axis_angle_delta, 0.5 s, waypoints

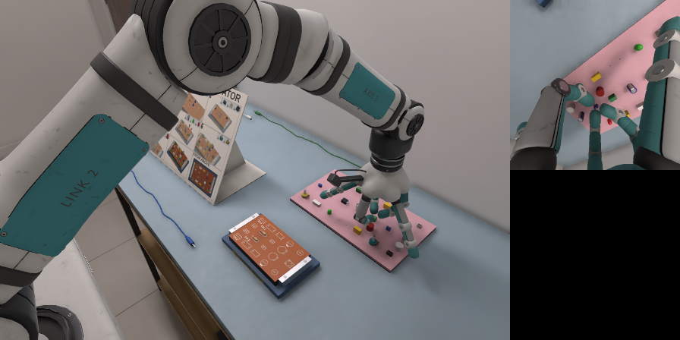R 692 -66 857, -1 0 -100, 100 -1 -1, 14, tips 0 -15 132, 113 -37 129, 9 12 133, -9 13 132, -113 -37 129. Base. Camera 195 -317 1403, 47 64 -61, 77 -63 -7

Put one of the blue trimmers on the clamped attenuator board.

position: 3.5 -2.3 -1.8; rotation: -0.42 -0.91 -0.01 0.6; gripper: 1.4; thumb: 0.0 0.0 0.0; index: -0.1 0.0 0.1; middle: 0.0 0.0 0.0; ring: 0.0 -0.1 0.0; little: 0.1 0.1 0.1
base: -0.1 0.1 0.0
